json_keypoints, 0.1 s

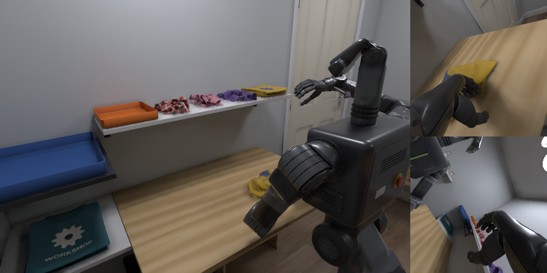R 393 -261 1253, 39 67 -64, -23 74 63, 60, tips 15 9 124, 21 84 126, 4 85 126, -13 85 121, -27 86 109. L 320 -150 808, 0 0 -100, -86 51 0, 46, tips 15 -16 124, 21 -77 126, 4 -77 125, -12 -78 122, -28 -80 109. Base. Camera -305 694 1493, 81 -47 -35, -52 -85 -5
{"right": {"points": [346.4, -340.8, 1329.2, 402.3, -290.5, 1227.4, 383.6, -231.1, 1278.1], "thumb": [14.8, 9.4, 124.5], "index": [20.8, 84.4, 125.5], "middle": [3.7, 84.9, 125.7], "ring": [-12.7, 85.1, 121.4], "little": [-27.2, 86.5, 109.2]}, "left": {"points": [319.3, -150.2, 928.0, 291.0, -133.0, 807.9, 348.2, -166.8, 808.0], "thumb": [15.1, -16.0, 124.4], "index": [20.8, -77.3, 125.7], "middle": [4.2, -77.3, 125.3], "ring": [-12.3, -77.8, 121.7], "little": [-27.9, -80.0, 108.9]}, "base": [0.0, 0.0, 0.000]}

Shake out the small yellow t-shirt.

{"right": {"points": [346.7, -341.1, 1329.0, 402.6, -290.9, 1227.1, 383.8, -231.3, 1278.2], "thumb": [15.0, 9.4, 124.5], "middle": [3.8, 84.7, 125.5], "little": [-27.1, 86.5, 109.1]}, "left": {"points": [332.1, -156.9, 923.7, 303.9, -139.8, 803.6, 361.2, -173.6, 803.7], "thumb": [15.1, -15.7, 124.3], "index": [20.8, -77.2, 125.7], "middle": [4.2, -77.8, 125.3], "ring": [-12.4, -77.9, 121.6], "little": [-27.9, -79.8, 108.9]}, "base": [0.0, 0.2, 0.000]}
